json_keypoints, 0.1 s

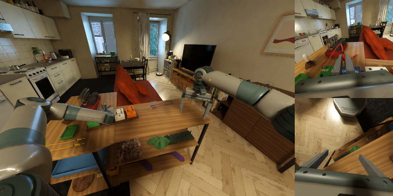R 707 -4 246, 0 0 -100, 0 100 0, 128. L 612 709 144, 50 83 -22, 86 -52 0, 12. Base. Head 25 29. Camera 138 42 645, 78 37 -50, 43 -90 0
{"right": {"points": [706.4, -3.7, 365.7, 706.9, -77.6, 245.6, 706.9, 70.4, 245.7]}, "left": {"points": [551.0, 608.8, 170.8, 625.4, 700.5, 144.1, 597.7, 717.3, 144.0]}, "base": [0.0, 0.0, 0.000], "head": [0.443, 0.515]}

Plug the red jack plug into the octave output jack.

{"right": {"points": [706.6, -3.7, 365.5, 707.1, -77.6, 245.5, 707.1, 70.4, 245.5]}, "left": {"points": [556.7, 614.9, 154.0, 625.6, 709.7, 126.1, 608.5, 720.0, 126.2]}}
